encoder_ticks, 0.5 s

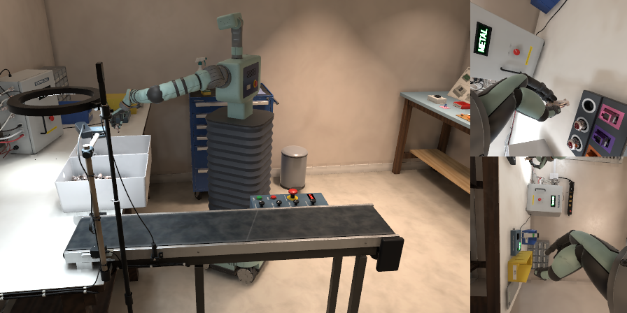R joints 21 62 -30 128 26 -47 18, 487 -219 1146, 78 -16 -61, 44 83 35, 19, tips 13 17 105, 13 61 105, 5 37 62. L joints 56 58 -64 79 62 -78 70, 575 388 1027, -9 31 -95, -98 -19 3, 10, tips 14 -26 104, 19 -48 105, 6 -49 106. Torso joints 405. Base. Camera -925 2041 1754, 38 -84 -39, -91 -42 1
2289,2755,1705,3505,2344,1518,2248,19,13,17,105,13,61,105,5,37,62,2685,2710,1325,2948,2753,1165,2844,10,14,-26,104,19,-48,105,6,-49,106,405,0,0,2048

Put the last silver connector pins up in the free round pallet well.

2289,2755,1705,3505,2344,1519,2248,19,13,17,105,14,61,105,5,37,62,2696,2696,1306,2936,2791,1134,2793,0,14,-39,100,18,-43,103,4,-41,102,405,0,0,2048
